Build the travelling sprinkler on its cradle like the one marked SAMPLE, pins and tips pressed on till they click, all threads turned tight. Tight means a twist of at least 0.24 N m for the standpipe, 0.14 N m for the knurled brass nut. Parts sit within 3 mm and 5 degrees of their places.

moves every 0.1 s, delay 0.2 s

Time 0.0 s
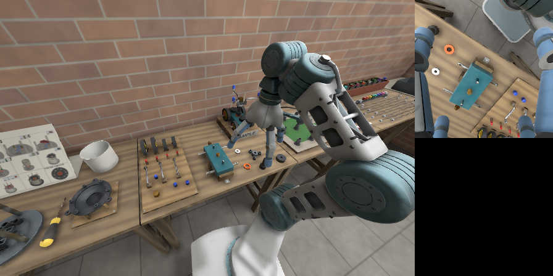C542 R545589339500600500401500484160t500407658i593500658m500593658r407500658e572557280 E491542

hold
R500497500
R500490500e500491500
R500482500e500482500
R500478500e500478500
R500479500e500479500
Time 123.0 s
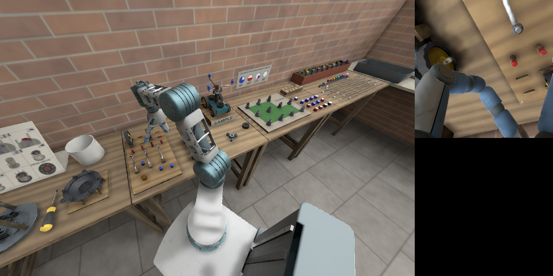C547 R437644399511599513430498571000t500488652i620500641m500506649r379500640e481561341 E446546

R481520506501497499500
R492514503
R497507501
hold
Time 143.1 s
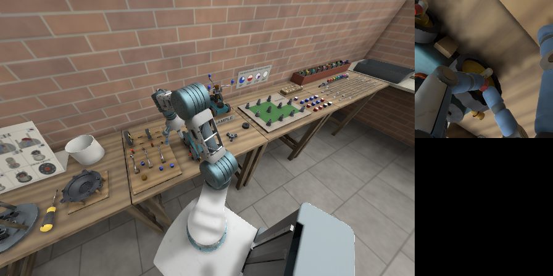C547 R461657400518598508455501589005t500487655i597500656m500511655r403500656e489562344 E446546

hold
R500504500
hold
hold
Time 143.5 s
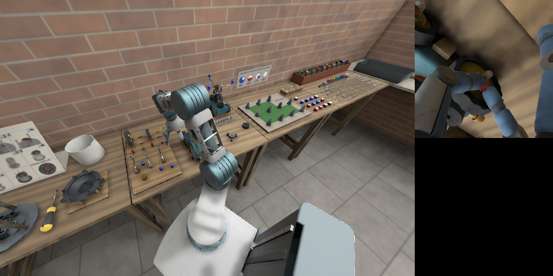C547 R461659400518598508455501589005t500487655i597500656m500511655r402500656e489563345 E446546

R500501500t500516491m500475482r501500500
R500500500t500506497m500490494
Rt500499500m500501500r500500501
R500500500t500497500m500502500r500500501
R500497500
R500494500500500501500r498500499
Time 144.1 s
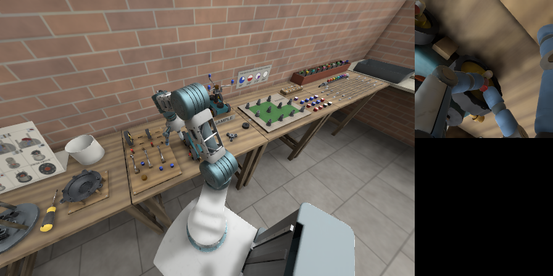C547 R461659400518598508455501589007t500486656i597500656m500513656r401500655e489563345 E446546

R500491500501500501500r500500499
R501491499i506500497m500502500r494500496
Rt500499501i514500492m500503501r489500493
Ri514500492r487500492
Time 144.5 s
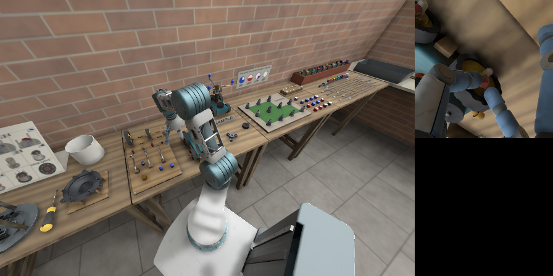C547 R461657400517598509455500589011t500484656i597500656m500514655r401500655e490562344 E446546

Rt500498501i514500491m500503501r487500492
Rt500498501i512500491r489500492
Rm500502501r491500494
Ri507500494r493500494
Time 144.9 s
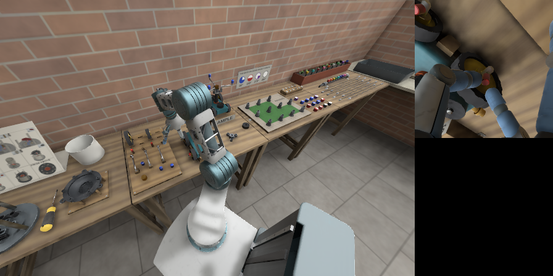C547 R461655400517598509455500589015t500483657i611500648m500517656r388500648e490561343 E446546

Rt500504500i506500495m500497501r493500494
Ri505500496r496500496
Rt500505500m500496500
Rt500504500m500495500
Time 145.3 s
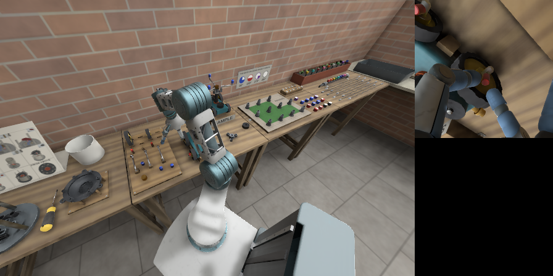C547 R461655400517598509455500589017t500482657i621500640m500518657r378500640e490561343 E446546

Rt500504500m500495500
Rt500505500m500495500
Rt500505500m500495500
Rt500505500m500495500
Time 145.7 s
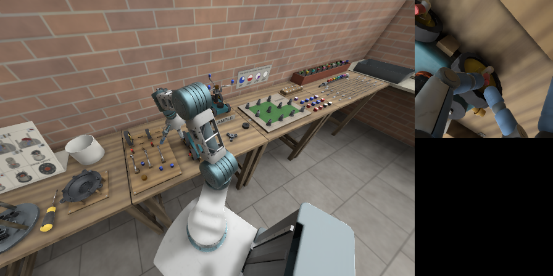C547 R461655400517598509455500589006t500488657i624500638m500513658r376500638e490561343 E446546

Rt500506497i499500501m500490495r501500501
Rt500517489i495500505m500473482r503500503
Rt500519487i493500506m500471479r507500506
Ri493500506m500472480
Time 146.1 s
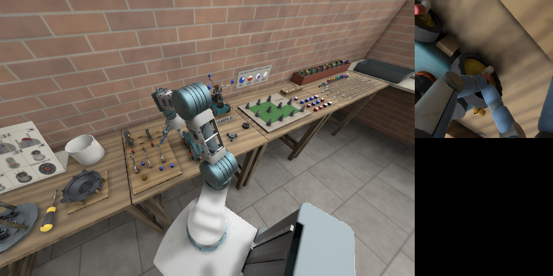C547 R461655400517598509455500589000t500493658i624500638m500508658r376500638e490561343 E446546

Rt500521486i493500505m500467475r507500505
R500503500t500524483i493500505m500463470r507500505
R500506500t500527480i493500505m500460464r507500505
R500508500i493500505m500460465r507500505
